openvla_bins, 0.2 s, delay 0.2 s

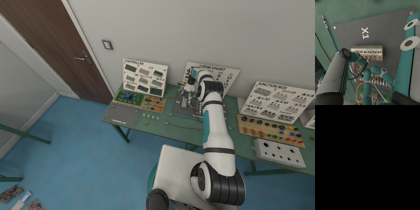R 268 -66 1047, -7 78 63, 97 -10 23, 18, tips 0 -18 132, 113 -36 129, 10 14 133, -10 14 132, -113 -36 129. Base. Camera 1760, 0 -55 -84

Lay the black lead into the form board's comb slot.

128 120 120 134 127 124 30 128 128 128 128 128 128 128 128 128 128 128 128 128 128 128 128 128 128
